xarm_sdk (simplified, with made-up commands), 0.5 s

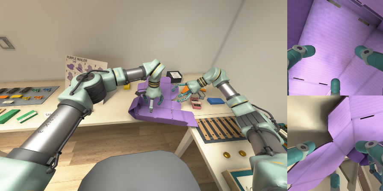R 584 -307 84, 18 68 -71, -43 71 56, 75, tips 0 -46 146, 40 23 147, -39 22 147. L 517 -116 81, -1 0 -100, 75 67 0, 74, tips 0 45 147, 39 -22 147, -39 -22 146. Base. Head -7 40. Camera 111 -13 514, 76 -9 -65, -12 -99 0
right.set_servo_cartesian([583.7, -307.4, 84.2, 141.9, 25.1, -166.8])
right.set_gripper_position(448)
right.move_thumb(0.0, -45.5, 146.4)
right.move_index(39.6, 22.8, 146.6)
right.move_middle(-39.0, 22.5, 146.9)
left.set_servo_cartesian([517.1, -116.2, 81.2, -179.9, -0.3, 131.8])
left.set_gripper_position(444)
left.move_thumb(0.0, 44.9, 146.6)
left.move_index(39.3, -22.4, 146.8)
left.move_middle(-39.5, -22.1, 146.3)
base.move(0.0, 0.0, 0.0)
head.move(-7.0, 40.1)

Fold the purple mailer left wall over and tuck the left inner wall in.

right.set_servo_cartesian([583.6, -307.5, 84.3, 141.9, 25.1, -166.8])
right.set_gripper_position(444)
right.move_thumb(0.0, -45.3, 146.4)
right.move_index(39.3, 22.7, 146.6)
right.move_middle(-39.2, 22.6, 146.9)
left.set_servo_cartesian([517.0, -116.6, 75.0, -179.9, -0.3, 131.7])
left.move_thumb(0.0, 44.6, 146.5)
left.move_index(39.3, -22.2, 146.7)
left.move_middle(-39.1, -22.0, 146.2)
